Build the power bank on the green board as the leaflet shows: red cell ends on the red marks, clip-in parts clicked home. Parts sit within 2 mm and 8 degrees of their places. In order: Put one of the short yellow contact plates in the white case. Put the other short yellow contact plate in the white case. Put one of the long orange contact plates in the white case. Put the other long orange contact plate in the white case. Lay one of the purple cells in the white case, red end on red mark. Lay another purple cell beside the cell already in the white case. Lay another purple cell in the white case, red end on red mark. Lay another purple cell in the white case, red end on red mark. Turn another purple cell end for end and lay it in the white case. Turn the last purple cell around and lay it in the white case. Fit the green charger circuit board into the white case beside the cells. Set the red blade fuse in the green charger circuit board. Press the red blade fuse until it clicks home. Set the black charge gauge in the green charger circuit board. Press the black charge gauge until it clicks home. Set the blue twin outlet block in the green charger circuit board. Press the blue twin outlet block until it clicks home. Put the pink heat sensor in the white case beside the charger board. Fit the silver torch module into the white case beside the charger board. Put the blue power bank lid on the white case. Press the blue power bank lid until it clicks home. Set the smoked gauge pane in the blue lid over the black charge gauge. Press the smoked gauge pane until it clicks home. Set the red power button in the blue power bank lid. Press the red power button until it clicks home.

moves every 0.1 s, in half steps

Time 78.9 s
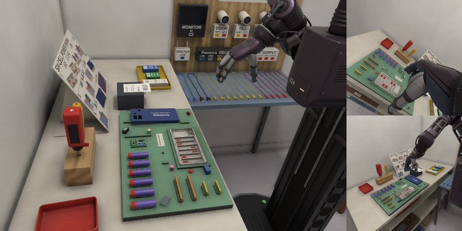C533 R552574416500600500401500488081t513490603i518589604m503590605r489590602l476588586e571502481

R502500498
hold
Ri501500500r500491501l500498501
Rm501500500r500464495l502480506
Ri502500500m502500500r502446473l505455497
Rr502456456l506448473
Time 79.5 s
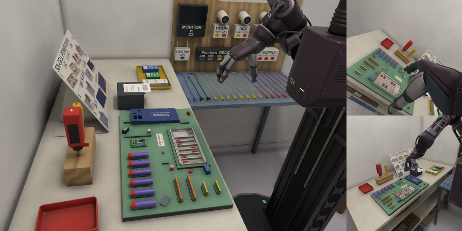C533 R552574416500600500401500488081t513490603i519589604m504590605r489553596l478566591e571502481

Rl503467461
Rl502489470
Rl500500486
Rr500501496l501500496
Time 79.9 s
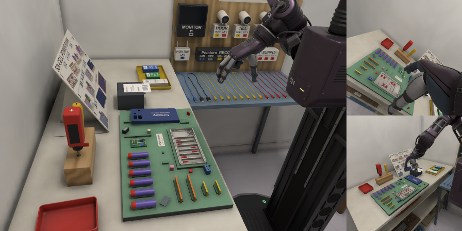C533 R552574416500600500401500488081t513489603i520589604m505590605r491533559l482532553e571502481

Rr500500498
Rr500500498l500500499
Rr500500499e496492496
R500502500
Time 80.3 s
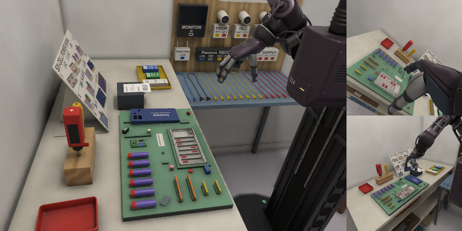C533 R552573416500600500401500488081t513489603i520589604m505590605r491533557l482532551e571501481

Rl500501499e493484491
Rr500501499e493482489
Re491474485
Re488476483
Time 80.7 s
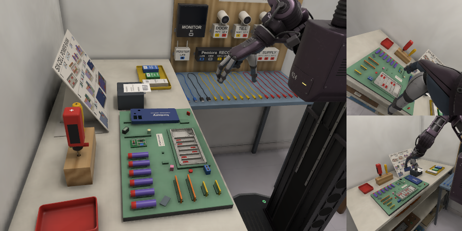C533 R552574416500600500401500488081t513489603i520589604m505590605r491534556l482533550e569498479

Re486474481
Re486474479
Re484472477
Re484474475
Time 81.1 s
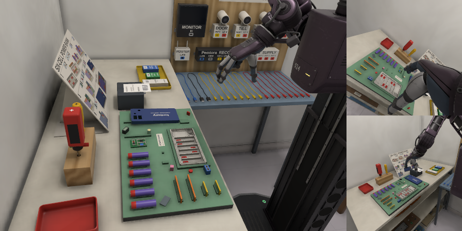C533 R552574416500600500401500488081t513489603i520589604m505590605r491534556l482533550e566493476

Re484474475
Re484476475
Re484476475
Re482478476
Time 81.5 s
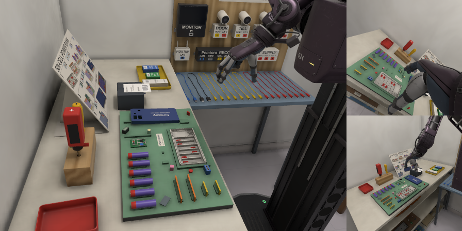C533 R552574416500600500401500488081t513489603i520589604m505590605r491534556l482533550e563488471

Re482480476
Re482482476
Re482482476
Re482484476
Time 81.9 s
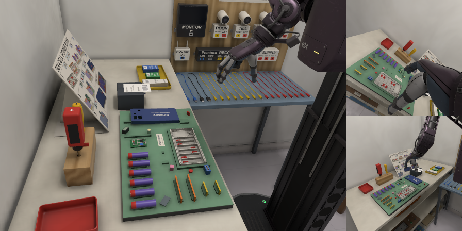C533 R552574416500600500401500488081t513489603i520589604m505590605r491534556l482533550e560484467

Re484484475
Re484486475
R502498498e486488477
Re486490483
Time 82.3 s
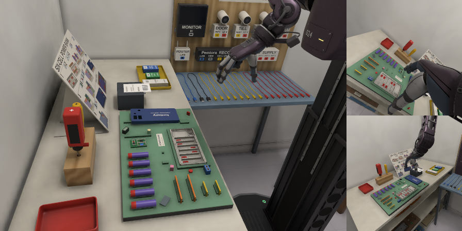C533 R552574416500600500401500488081t513489603i520589604m505590605r491534556l482533550e556481462

Re491492487
R502498500e493494491
Re493496493
hold
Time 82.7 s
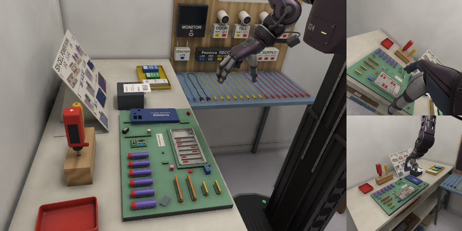C533 R552574416500600500401500488081t513489603i520589604m505590605r491534556l482533550e555480460

Re498496496
hold
hold
hold
hold
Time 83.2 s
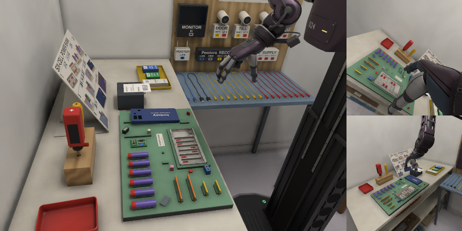C533 R552574416500600500401500488081t513489603i520589604m505590605r491534556l482533550e555480459

B500504501
B500516505
B500532510
B500545514
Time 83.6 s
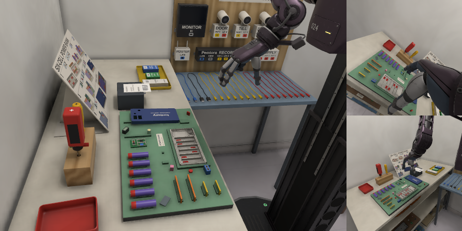C533 R553573411500600499401500486081t513489603i520589604m505590605r491534556l482533550e555480452

B500551516
B500548515
B500538512
B500522507
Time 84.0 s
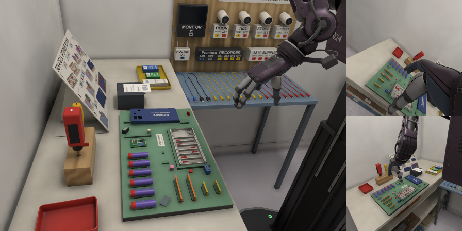C533 R557574383500600500402500482081t513489603i520589604m505590605r491534556l482533550e557480430

hold
hold
hold
hold
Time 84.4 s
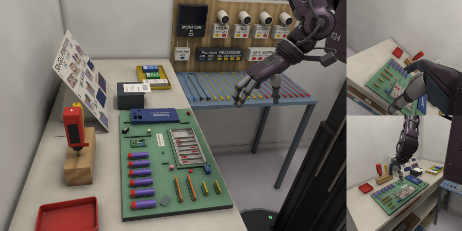C533 R557573386500600499402500482081t513489603i520589604m505590605r491534556l482533550e558480428

hold
hold
hold
hold
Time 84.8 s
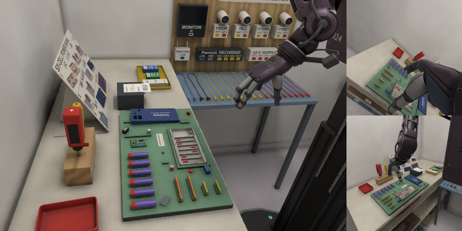C533 R557574384500600500402500482081t513489603i520589604m505590605r491534556l482533550e558480428

hold
Re489512509
Re472534523
R502500498e459550536
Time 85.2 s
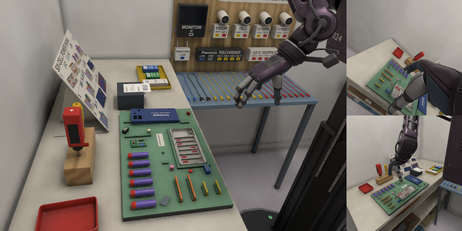C533 R558573384500600500402500482081t513489603i520589604m505590605r491534556l482533550e555482429

Re459562536
Re470548527
hold
hold
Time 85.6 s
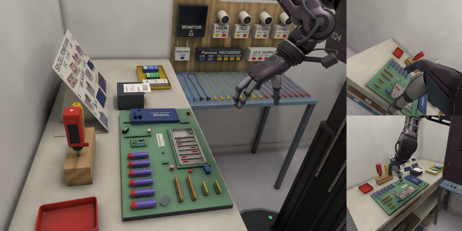C533 R557574384500600500402500482081t513489603i520589604m505590605r491534556l482533550e550491435

hold
R502500498t500508501i500490501m500492500
R498502498t500512501i500485501m500488500
R496504496t500513501i500487500m500488500
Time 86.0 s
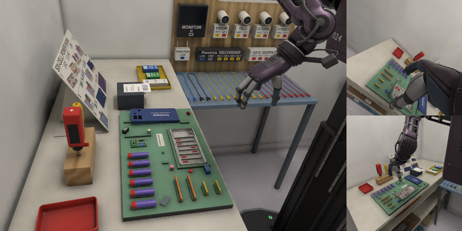C533 R557574384500600500402500482072t513496604i520579606m505583605r491534556l482533550e550491435

R493506495t500512500i500489500m500488500
R489510493t500512500i500488500m500488500
R487514491t500513500i500488500m500488500
R485518491t500512500i500488500m500488500
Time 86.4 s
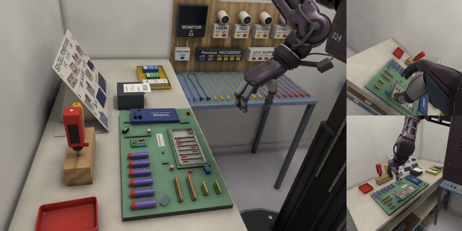C533 R555576383500600500402500482039t513513605i520563605m505566605r491534556l482533550e549493435

R485522491t500510500i500488500m500488500e490530503
R487528491t500510500i500495500m500488500
R487530491t500508500i500495500m500495500
R487534491t500504500m500496500e490540501
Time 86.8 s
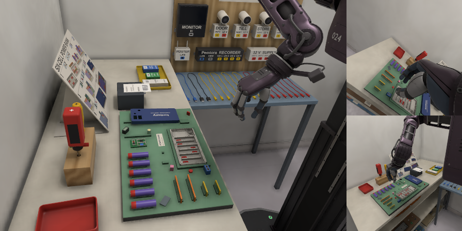C533 R551581381500600500402500482018t513524605i520554606m505555606r491534556l482533550e547498434

R487540491t500503499i500497499m500497499e490546501
R485546491t502517494i499490497m500490496r500500498l501500499e490556501
R485552491t500501500i500499500m500499500r501500500l501500500
R485558491i500502501m500502501r500500501e496562496
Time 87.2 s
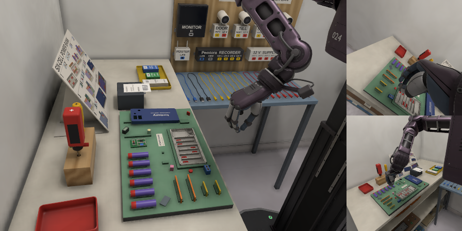C533 R548591380500600500402500482005t513532603i520549604m505549604r492534555l482533550e546508435

R487564491r500500501e498568496
R487572491
R487580491e502586504
R487594491e508600503
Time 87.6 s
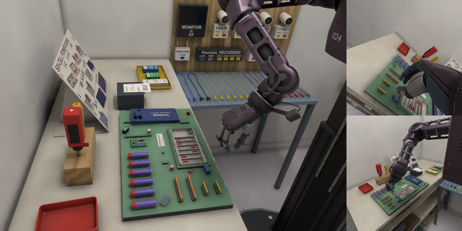C533 R546605378500600500402500482014t513526604i520552605m505552605r492534556l482533550e545522434

R487602491e515606507
R487606493e522602502
R491604493e529602505
R495592494e531592507
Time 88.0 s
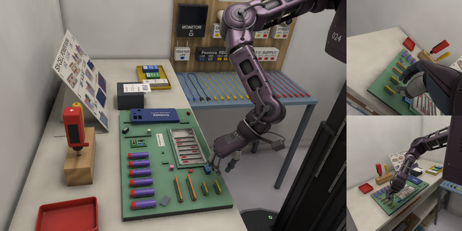C533 R543625377500600500402500482014t513526605i520552605m505552605r492534556l482533550e549541435

R498576496e531580509
R498546498e521548508
R500520500e511524505
hold
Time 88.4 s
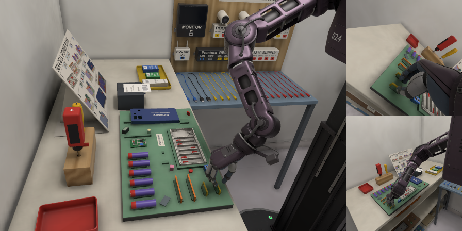C533 R542634377500600500402500482014t513526605i520552605m505552605r492534556l482533550e553552437

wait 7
R504498498
hold
hold
hold
hold
hold
hold
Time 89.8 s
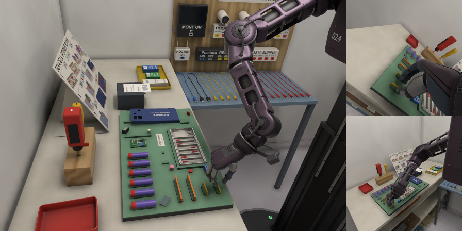C533 R543633377500600500402500482014t513526605i520552605m505552605r492534556l482533550e553552437

Re505514510
Re514536525
Re526556536
Re534564539
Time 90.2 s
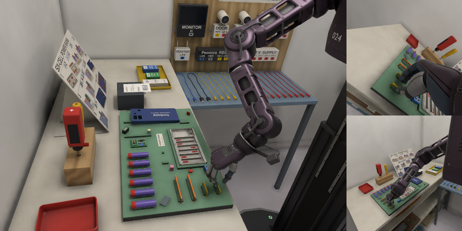C533 R543633376500600500402500482014t513526605i520552605m505552605r492534556l482533550e556558441

Re539564534
Re543562530
Re548562524
R502500498e554560517
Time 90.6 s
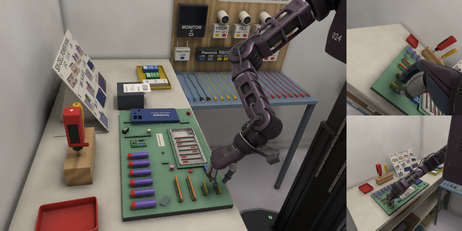C533 R543633377500600500402500482014t513526605i520552605m505552605r492534556l482533550e564569447

Re541542510
hold
hold
hold
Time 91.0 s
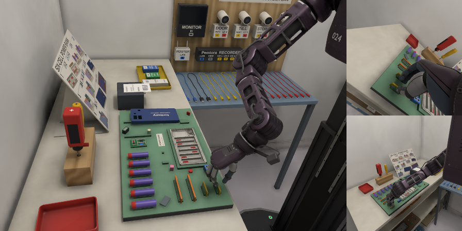C533 R543633377500600500402500482014t513526605i520552605m505552605r492534556l482533550e569575448

R500508504500498500500
R501516508502496502500
R501522508
R500520504
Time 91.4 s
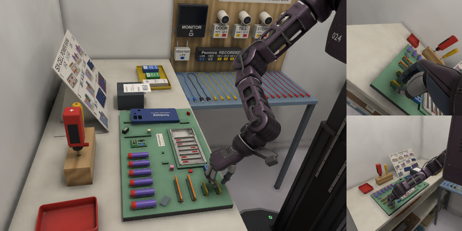C533 R542636378499600501402500481014t513526605i520552605m505552605r492534556l482533550e569575449

R502516500
R502512498t500506500i500495500m500495500
R502508498
R502506498i500494500m500495500
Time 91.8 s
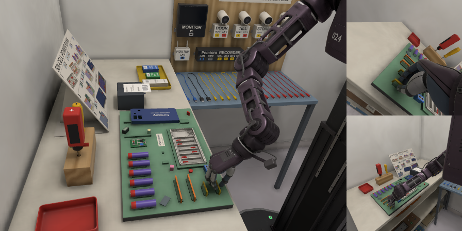C533 R543638378499600501402500481005t513531605i520548606m505548605r492534556l482533550e570576448

Rt500505500i500494500m500495500
Rt500505500i500494500m500495500
Rt500501500i500498500m500497500
Rt501506497i499497498m500499498r500500499
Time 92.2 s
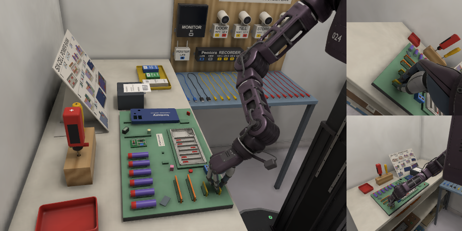C533 R543639378499600501402500481001t513531605i520545606m505545606r492534556l482533550e571576448

R500502500t501511495i498495497m500497497r500500497l500500498
R500500500i499497498
R502492500i500497498
R502484500t501509497i500497498m499498499r500500498l501500498
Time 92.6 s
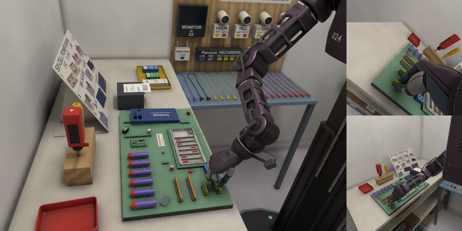C533 R542638378499600501402500481000t513532604i520544606m506545604r492534553l482533548e570576448

R502472500i499497498r500500498
R502462502
R499464508i499499498r500500498l500500498
R496472520
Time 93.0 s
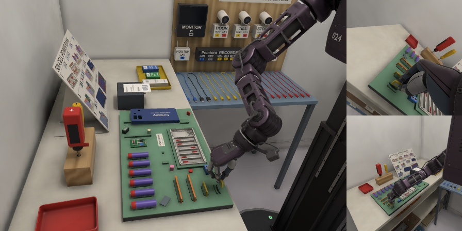C533 R542632379499600501402500481000t512532604i519544606m505546605r492534551l483533546e569575450

R490480543
R486484564498500502500t502509497i499496498r500500498l500500498e486488568
R480488590e488484590
R478492605498502504500e494480601
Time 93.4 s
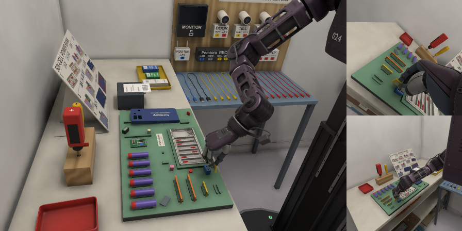C533 R539629393498600500402498481000t512533604i519546605m505546605r492533549l482533544e567573462

R477496613e502476606
R477498613500500504500i499494498m500496498r500501499l500501500e508472604
R475502613500500504500e514468603
R476504611e517468595
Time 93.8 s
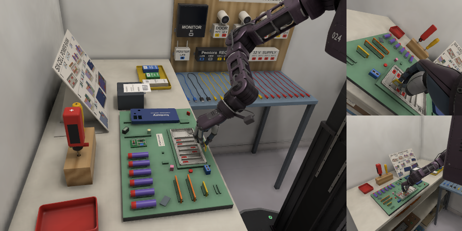C533 R534629415495600499402495481000t512533604i519545605m505546605r492534548l482534543e568568482

R479508598500502502500e520470580
R484512584500502502500t501508498r499501499l500501499e520474564
R487516557
R491520537500500502500
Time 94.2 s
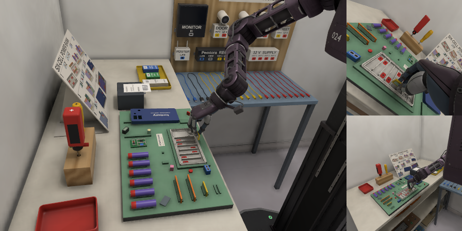C533 R531631429494600499402494482000t512533604i519545605m505546605r491535547l482535543e571563495

R496518516
R500516504
hold
hold
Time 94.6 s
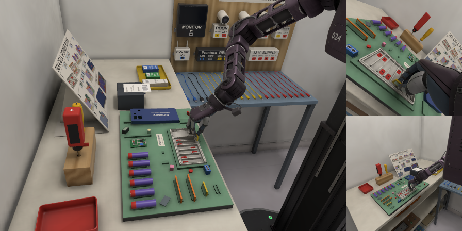C533 R531634431494600499402494482000t512533604i520545605m505546605r491535547l482535543e573563496

hold
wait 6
R492506503481502488500
R484512506464504477500
R487514507468506479500
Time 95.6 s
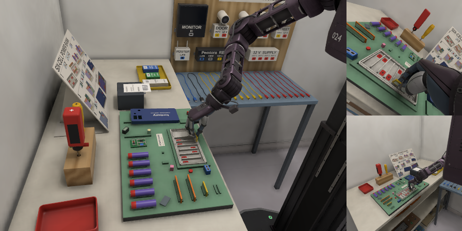C533 R529635431501599489401499483000t512533604i519545605m505546605r491535547l482535543e573562498

R496510500
R504506500
R510504501
R508506503506498501500
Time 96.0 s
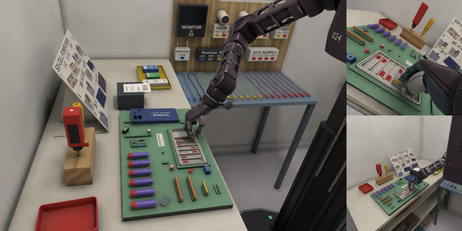C533 R529636431505598482401502485000t512533604i519545605m505546605r491535547l482535543e574562499

R506508501512498503500
R502510498520498504500
R501510494527498505500t502509497m500497500r500501500
R499506490525498506500
